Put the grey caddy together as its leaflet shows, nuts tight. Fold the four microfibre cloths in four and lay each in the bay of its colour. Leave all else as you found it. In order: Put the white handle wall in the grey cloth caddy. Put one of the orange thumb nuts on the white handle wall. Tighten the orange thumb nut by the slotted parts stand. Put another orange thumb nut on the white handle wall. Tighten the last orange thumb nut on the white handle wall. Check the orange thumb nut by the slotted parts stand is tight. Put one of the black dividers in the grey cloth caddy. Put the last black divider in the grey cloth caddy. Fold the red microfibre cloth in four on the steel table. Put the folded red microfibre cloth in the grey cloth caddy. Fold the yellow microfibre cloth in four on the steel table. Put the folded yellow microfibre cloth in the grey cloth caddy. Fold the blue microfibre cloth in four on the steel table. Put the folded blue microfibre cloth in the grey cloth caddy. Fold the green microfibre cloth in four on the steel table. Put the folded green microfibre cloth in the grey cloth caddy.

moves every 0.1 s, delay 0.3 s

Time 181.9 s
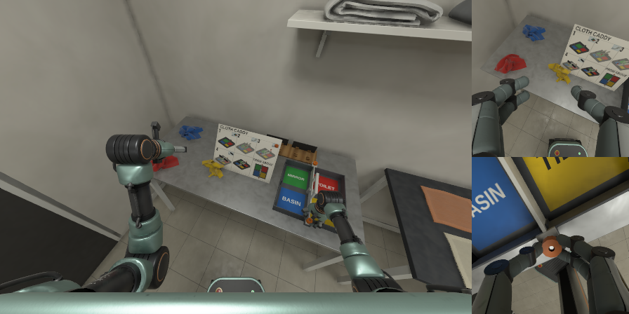C549 R594706320501600500566499425017t500483645i512516646m488517646e586628243 L440607351500572569600500500059t500539646i512462647m488462647e439628261 E500549

R499498499500511500500
R499498499500513500500
R499498499501513500500
R499498498501513500500i500484494
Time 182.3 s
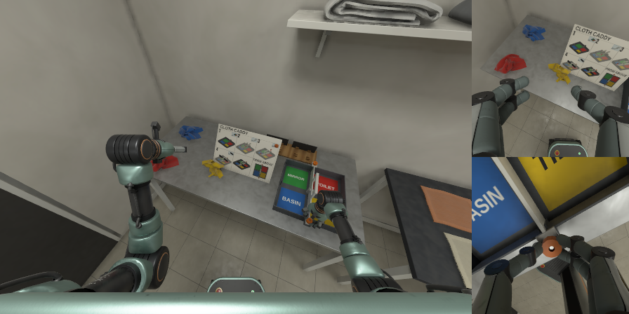C549 R594706320500600499561499421017t500483645i512516646m488517646e586628244 L440607351500572569600500500059t500539646i512462647m488462647e439628261 E500549

R499498498500513500500
R499498498500509500500
hold
R498498498
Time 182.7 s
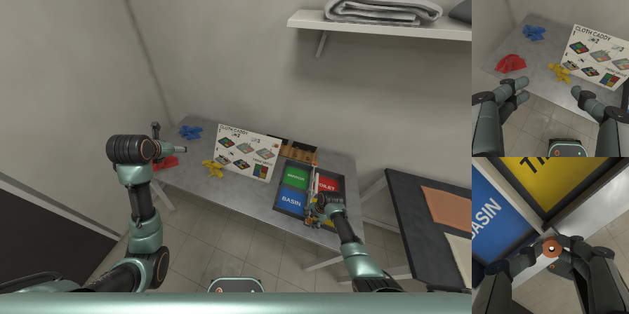C549 R594706320500600500547500412017t500482645i512515646m488517646e586628243 L440607351500572569600500500059t500539646i512462647m488462647e439628261 E500549

hold
Rt500518492i500488496m500485495
Rt500506498i500496499m500495499
Rt500499500i500501500m500501500
Rt500498500i500502500m500502500
Rt500497500i500503500m500503500
Rt500496500i500504500m500504500
Rt500493500i500508500m500506500
